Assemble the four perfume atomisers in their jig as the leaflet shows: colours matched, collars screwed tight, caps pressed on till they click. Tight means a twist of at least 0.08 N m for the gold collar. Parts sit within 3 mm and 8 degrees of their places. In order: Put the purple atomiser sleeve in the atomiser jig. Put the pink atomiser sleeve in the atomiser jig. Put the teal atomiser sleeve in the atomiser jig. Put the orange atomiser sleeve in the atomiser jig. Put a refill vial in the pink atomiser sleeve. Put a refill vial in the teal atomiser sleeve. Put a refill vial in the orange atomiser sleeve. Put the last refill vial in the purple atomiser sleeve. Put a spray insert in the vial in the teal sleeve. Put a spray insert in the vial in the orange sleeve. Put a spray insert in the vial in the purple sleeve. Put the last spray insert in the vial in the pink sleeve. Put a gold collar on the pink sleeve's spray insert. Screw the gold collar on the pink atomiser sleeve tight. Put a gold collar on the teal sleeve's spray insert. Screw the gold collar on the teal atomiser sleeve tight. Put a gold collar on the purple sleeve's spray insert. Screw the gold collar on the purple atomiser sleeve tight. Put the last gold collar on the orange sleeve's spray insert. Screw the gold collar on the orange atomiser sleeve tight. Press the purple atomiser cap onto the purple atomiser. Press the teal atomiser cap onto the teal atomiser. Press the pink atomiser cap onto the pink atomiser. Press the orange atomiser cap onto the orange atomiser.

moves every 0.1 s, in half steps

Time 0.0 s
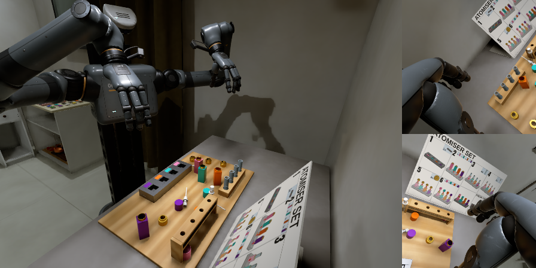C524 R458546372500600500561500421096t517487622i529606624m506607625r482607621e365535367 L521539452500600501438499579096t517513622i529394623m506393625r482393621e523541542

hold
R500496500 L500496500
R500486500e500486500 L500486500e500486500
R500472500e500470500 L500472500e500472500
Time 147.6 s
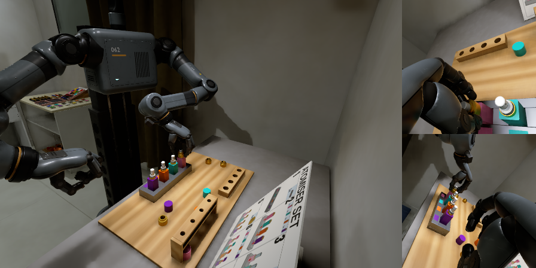C524 R434581347521594525564467570009t518528607i525564609m506544575r487540567e351543379 L483600423500600501400500499023t517473624i525435625m506433625r487460566e508550497

Lt500501500i499505500m500499500
Lt500497499i500501500m500501499
Lt501492498i500502499m500503499r500500499
Lt501490498m500504499r500500497
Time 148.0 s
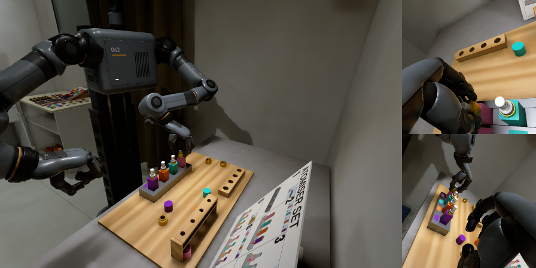C524 R434581347521594525564467570009t518528607i525564609m506544575r487540567e351543379 L483600423500600501400500500022t516474624i525437625m506433624r487460566e508550497

Lt501493499
Lt501493498i500503499r500500497
Li500504499r500500497
hold
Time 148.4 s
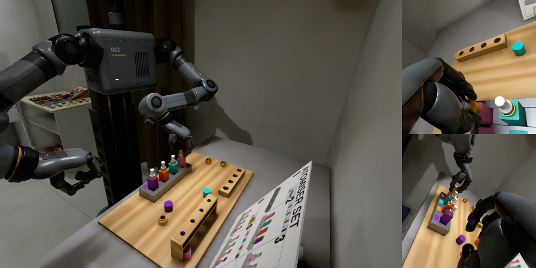C524 R434581347521594525564467570009t518528607i525564609m506544575r487540567e351543379 L483601423500600501400500500020t517472623i525436625m506434625r487459562e508550497

Lm500504498r500500497
hold
L501500502500524500500t500493499r500499497e520480512
L502502504500564500500
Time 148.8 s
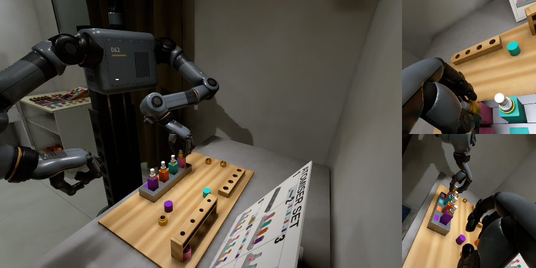C524 R434582347521594525564467570009t518528607i525564609m506544575r487540567e351543379 L483601423500600501401500514020t517472623i525436624m506434624r487459558e510549498

L503502505500592500500m500504499e559432554
L503502505501602502500t500491498m500505499r500499499
L502502504501604502500t500490498i500504499r500499499e546422568
L501502502500604500500i500505499r500499499
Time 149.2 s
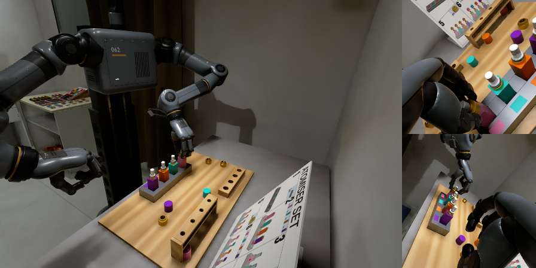C524 R434581347521594525564467570009t518528607i525564609m506544575r487540567e351543379 L483601424500600502438499578020t517472624i525436625m506434625r486458557e522533510

L501502502500604500500
L501502502501606502500m500506498e523422542
L502502504499604503500
L503504501499602503500e512398473
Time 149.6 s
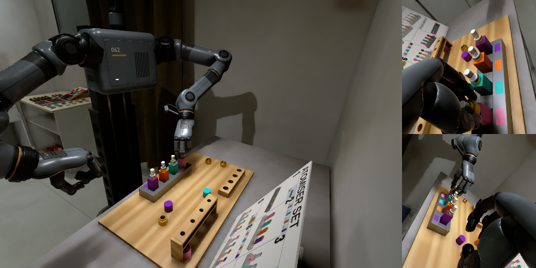C524 R434581347521594525564467570009t518528607i525564609m506544575r487540567e351543379 L483601424500600502512498599019t517471624i525437625m506434625r486457557e526517518

L503502501501596502500
L502502499501582502500
L501502497499572503500
L503502496500568500500
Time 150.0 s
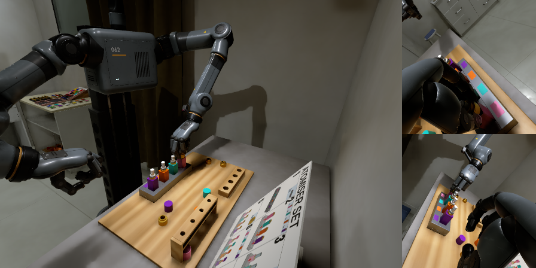C524 R434581347521594525564467570009t518528607i525564609m506544575r487540567e351543379 L483601424499600500566500575019t516472624i525437625m506434624r486457557e523489499

L507500496502568499500e418416362
L507498496502570499500e441468409
L504502500502580499500e468510442
L504502503503594501500e472528445
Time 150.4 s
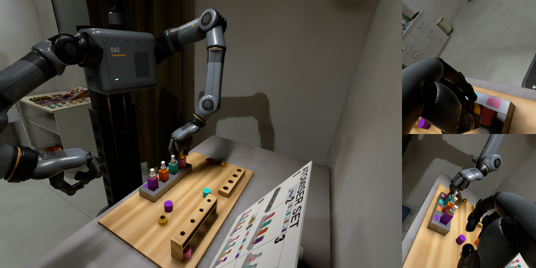C524 R434581347521594525564467570009t518528607i525564609m506544575r487540567e351543379 L484601423500600500596500527020t517472624i525437625m506434625r486457557e511480478

L501502502503602501500e478542451
L499502498502604499500e489558463
L499502498502604499500e492566468
L502502499502604499500e487566468
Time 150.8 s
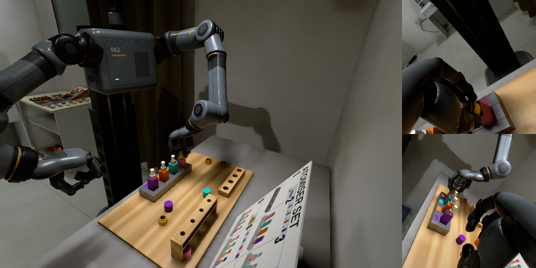C524 R434581347521594525564467570009t518528607i525564609m506544575r487540567e351543379 L484601423499600500587501450020t517472624i525437625m506434625r486457557e508491470

L502502499502604499500e486562474
L499502498501602497500e472540465
L498502496501604497500
L496500497502606499500m500505498e459502463
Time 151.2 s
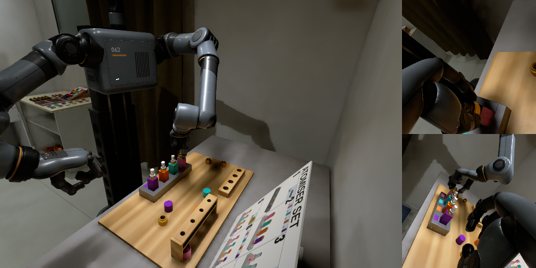C524 R434581347521594525564467570009t518528607i525564609m506544575r487540567e351543379 L484601423499600500526500403020t517472624i525437625m506434625r486457557e502498463

L496500497502576499500t500495499i500502499m500502499e482510484
L499500498499534498500t500501500i500499500m500499500
hold
Lt500502500i500498500m500499500
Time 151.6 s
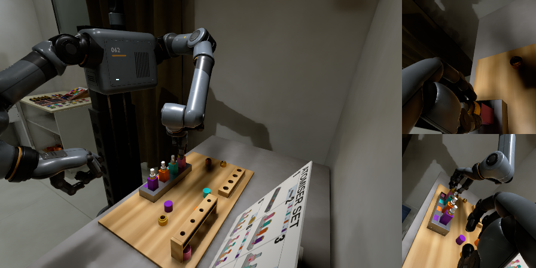C524 R434581347521594525564467570009t518528607i525564609m506544575r487540567e351543379 L484601423500600500502500400023t517474624i525436625m506433625r486457557e500499461

L497500499t500502500i500498500m500498500
Lt500503500i500497500m500497500
Lt500505500i501493500m500495500r500501504
Lt500504500m500497500r500501505
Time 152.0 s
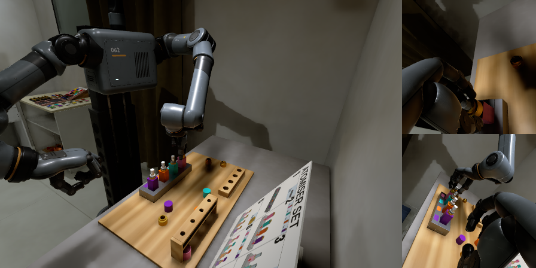C524 R434581347521594525564467570009t518528607i525564609m506544575r487540567e351543379 L484601423500600500502500400029t517477624i525432625m506430625r487458558e500499461

Lm500498500r500501505
Lr500501505
Lr500501505
hold
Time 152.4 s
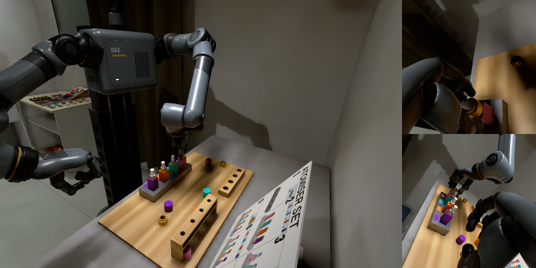C524 R434581347521594525564467570009t518528607i525564609m506544575r487540567e351543379 L484601423500600500502500400034t516479624i526428625m506428625r487459565e500499461

L500498500500474500500
L501494502500430500500
L503492501501404502500
L503492501499398503500
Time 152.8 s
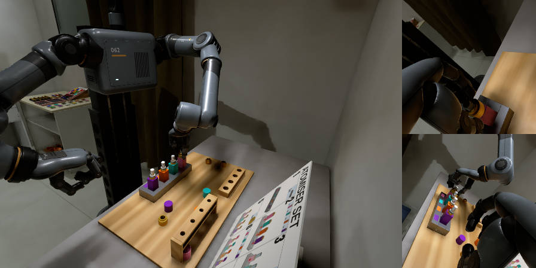C524 R434581347521594525564467570009t518528607i525564609m506544575r487540567e351543379 L484600423500600501552501415035t516479624i526428625m506428625r487459566e506502466

L501494502498396501500e551498561
L501498502500396500500
L501498502500396500500
L500498500498396501500
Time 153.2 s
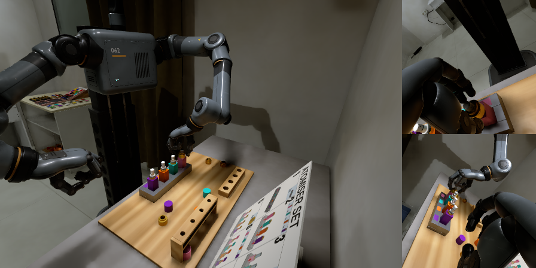C524 R434581347521594525564467570009t518528607i525564609m506544575r487540567e351544379 L484599423501600501597500477035t516479624i526428625m506428625r487459566e517501480

L500500500498396501500
L499500503498398501500
L499498503498396501500
L498498501498396501500
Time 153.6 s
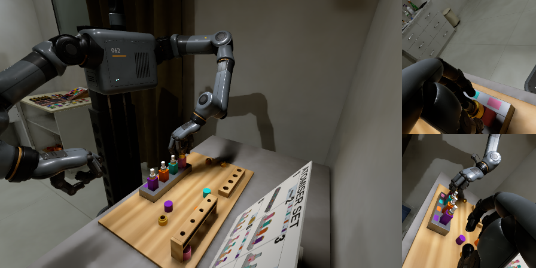C524 R434581347521594525564467570009t518528607i525564609m506544575r487540567e351544379 L484599424500600502585499553035t516479624i526428625m506428625r487459566e524498497

L497498499497396499500
L498498501497396499500
L497498499498396501500
L497498499498396501500e485462467
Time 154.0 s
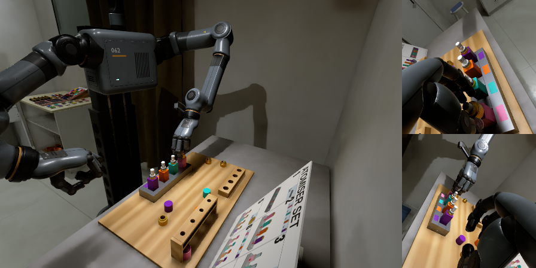C524 R434581347521594525564467570009t518528607i525564609m506544575r487540567e351544379 L483599423498600501523499597035t516479624i526428625m506428625r487459566e523489500

L499498498499396498500e492494473
L500500500498398496500e506544490
L500502504501398497500e506570485
L500502504501396497500
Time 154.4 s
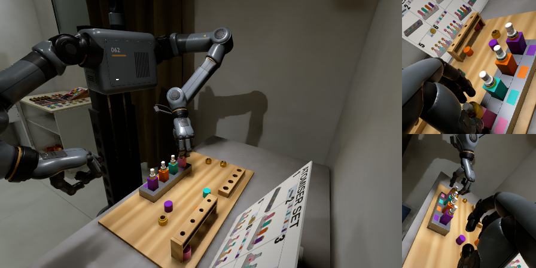C524 R434581347521594525564467570009t518528607i525564609m506544575r487540567e351543379 L484599424498600501448498585035t516479624i526428625m506428625r487459566e523495496

L499502503501396497500e484554441
L497504499501396497500e475550429
L498506496501396497500
L497508499501396497500t500498500m500501500e468564445
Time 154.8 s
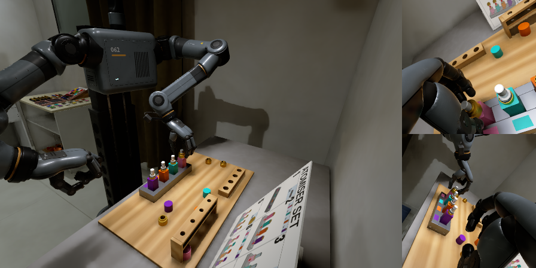C524 R434582347521594525564467570009t518528607i525564609m506544575r487540567e351543379 L484601423499600501403499523035t516479624i526428625m506428625r487459566e519507484

L499506503502424499500t500494500i500505500m500505500e475544461
L498502501502466499500
Lt500494500i500505500m500505500
Lt500495500i500505500m500505500
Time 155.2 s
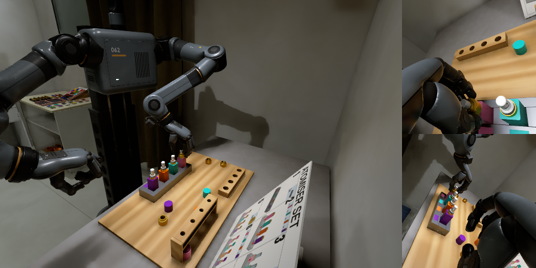C524 R434581347521594525564467570009t518528607i525564609m506544575r487540567e351543379 L483601424499600502400499498023t517473624i525433625m506433625r487459566e516513479

Lt500495500i500505500m500505500
Lt500498499i500501500m500501499
Lt501493498i500501499m500502498r500500499
Lt501489497i500503499m500504498r500500497
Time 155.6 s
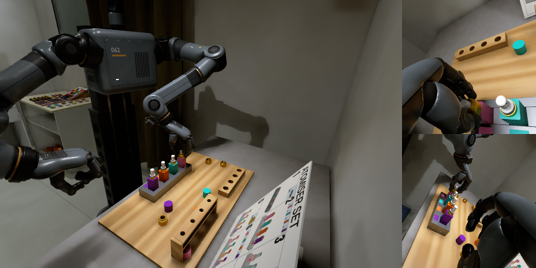C524 R434581347521594525564467570009t518528607i525564609m506544575r487540567e351543379 L483601424500600502400500499021t517472624i525433625m506434624r487459566e516513479

Lt501489497i500505498
Lm500506498r500500497
Lr500500497
Li500505499
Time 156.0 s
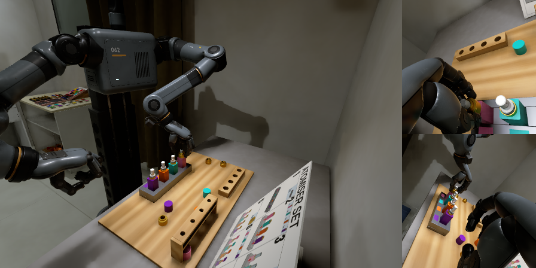C524 R434581347521594525564467570009t518528607i525564609m506544575r487540567e351543379 L483601424500600502400500499020t517471623i525434624m506434624r487459562e516513479

Lr500500497
L501500502500526500500
L503500501500566500500r500499497
L501500502500590500500e525450537
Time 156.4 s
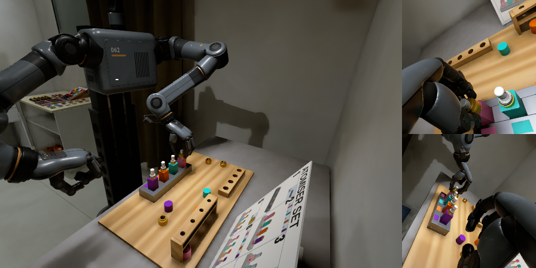C524 R434582347521594525564467570009t518528607i525564609m506544575r487540567e351543379 L484601424500600502405499531020t517471623i525434624m506434624r487459558e518510482

L501500502500598500500
L501500502498598501500r500499498e522448554
L501500502498598501500
L500500500500598500500e516460555
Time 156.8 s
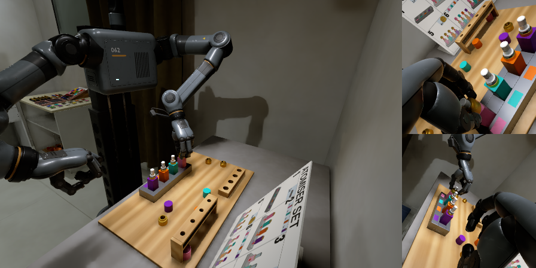C524 R434581347521594525564467570009t518528607i525564609m506544575r487540567e351543379 L484601424500600501450499586020t517471623i525434624m506435624r486458556e523498492

L500500500501598502500
L501500502499598503500e508474544
L503500501499598503500
L503500501501598502500
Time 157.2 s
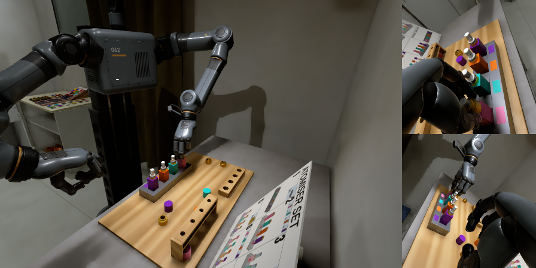C524 R434581347521594525564467570009t518528607i525564609m506544575r487540567e351543379 L483601424500600501521499598020t517471623i525434624m506435624r486458556e524492501

L503500501501598502500
L502500499501598502500
L502500499501598502500
L502500499501572502500t500495499i500502499m500502499
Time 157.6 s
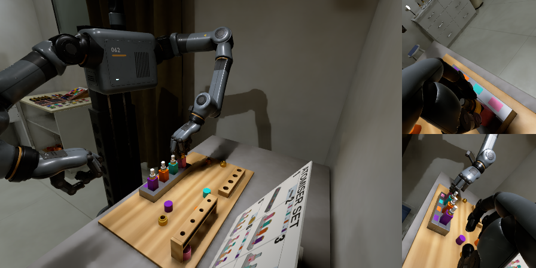C524 R434581347521594525564467570009t518528607i525564609m506544575r487540567e351543379 L484601424500600501580499560020t517471623i525434624m506435624r486458556e524494498

L501498497501532502500t500501500i500499500m500499500
hold
Lt500502500i500498500m500498500
Lt500502500i500498500m500498500
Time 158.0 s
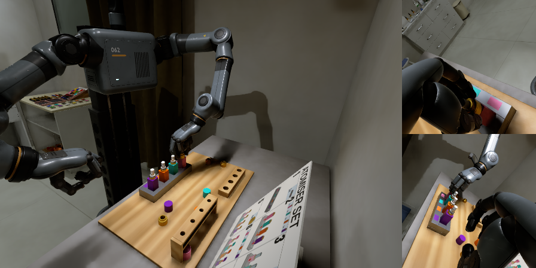C524 R434581347521594525564467570009t518528607i525564609m506544575r487540567e351543379 L484601424499600501585500553024t517473624i525432624m506432625r486458556e523495495

Lt500503500i500497500m500497500
Lt500505500i500497500m500496500r500501504
Lr500501505
Lr500500506
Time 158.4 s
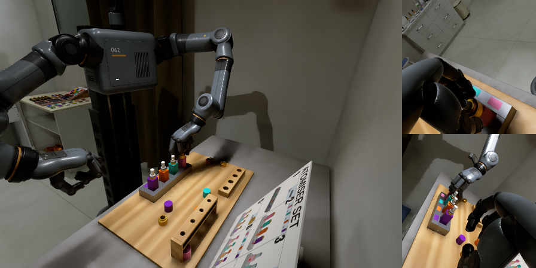C524 R434581347521594525564467570009t518528607i525564609m506544575r487540567e351543379 L484601423499600501585500553032t517478623i526429624m506428625r487459560e523495495

Li500499500r500501506
L498498501500474500500r500501505
L498494501500434500500
L501490502499410498500
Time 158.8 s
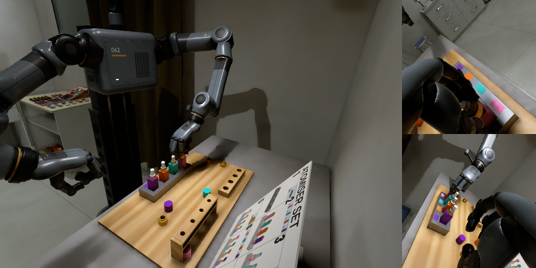C524 R434582347521594525564467570009t518528607i525564609m506544575r487540567e351543379 L484601423499600502563499577034t517478623i526428624m506428625r487459566e524493499

L500490500497404499500r500500501
L498494501497402499500
L498496501500402500500e496496489
L500498500500404500500
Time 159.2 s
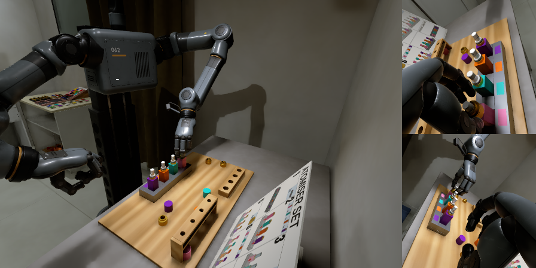C524 R434581347521594525564467570009t518528607i525564609m506544575r487540567e351543379 L484599424499600501495499600034t517478623i526428624m506428625r487459567e524491501

L499500498499404498500e493516458
L498502501501402497500
L498500501501404497500e483534439
L497502499501404497500
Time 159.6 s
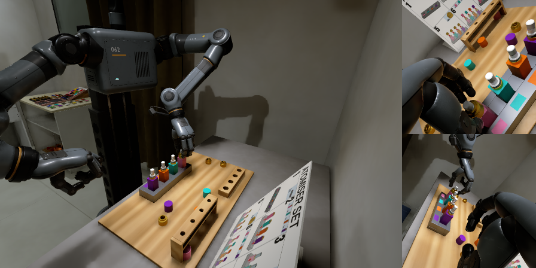C524 R434581347521594525564467570009t518528607i525564609m506544575r487540567e351543379 L484599424499600501436498577034t517478623i526428624m506428625r487459567e522496491

L499506498501402497500e477546437
L499508498499402498500
L499506498499404498500e471558450
L497506499502430499500t500495500i500504500m500505500
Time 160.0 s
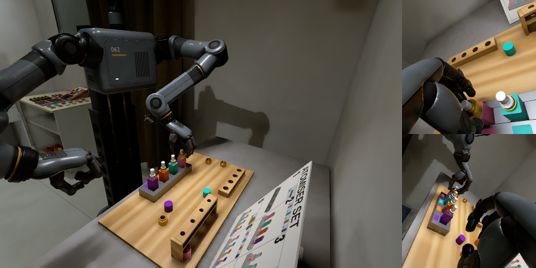C524 R434581347521594525564467570009t518528607i525564609m506544575r487540567e351543379 L484601424500600501400500508033t517478623i526428624m506428625r487459567e517507480

L497504499502468499500
Lt500495500i500504500m500505500
Lt500496500i500504500m500505500
Lt500496500i500504500m500505500
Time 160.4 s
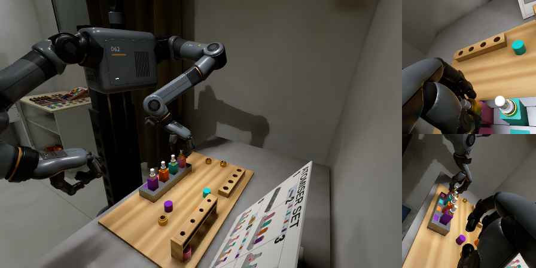C524 R434581347521594525564467570009t518528607i525564609m506544575r487540567e351543379 L484601424500600502400500500023t517473624i525433624m506434625r487459567e515510478

Lt500501500i500504500m500500499
Lt500499499i500500499m500501499
Lt501494499i500501500m500503499r500500499
Lt501489498i500502499m500505499r500500497
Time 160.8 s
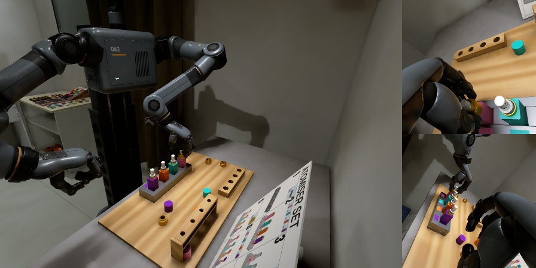C524 R434581347521594525564467570009t518528607i525564609m506544575r487540567e351543379 L484601424500600502400500501022t517472623i525434625m506435625r487459566e515510478

Lt501492499m500504499
Li500504499m500505498r500500497
Lt500493498r500500497
Lr500500497
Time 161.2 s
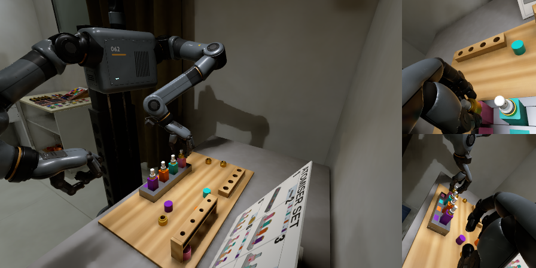C524 R434581347521594525564467570009t518528607i525564609m506544575r487540567e351543379 L484601424500600502400500501020t517472624i525434624m506435624r487459562e515510478

Lr500500497
Lr500500497
hold
L500500500500530500500m500504499r500499498
